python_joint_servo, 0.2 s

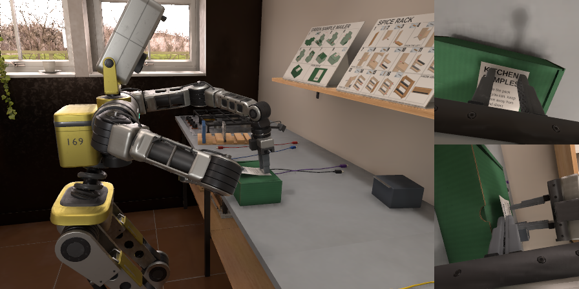R joints 75 31 -114 127 -24 -79 19, 449 -15 98, 92 36 -16, 17 0 98, 0. L joints 98 3 -102 63 95 -79 -121, 543 -16 101, 14 0 -99, -1 -100 -1, 35. Torso joints 348. Base. Camera 142 -1065 511, 20 94 -28, 98 -21 1
right.servo_j([1.303, 0.546, -1.995, 2.212, -0.425, -1.382, 0.331])
right.gripper.move(0.000)
left.servo_j([1.706, 0.048, -1.784, 1.093, 1.661, -1.382, -2.113])
left.gripper.move(0.035)
torso.move(0.348)
base.move(0.000, 0.000, 0.000)

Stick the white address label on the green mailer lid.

right.servo_j([1.305, 0.547, -1.994, 2.211, -0.422, -1.378, 0.331])
left.servo_j([1.687, 0.047, -1.789, 1.091, 1.648, -1.366, -2.112])
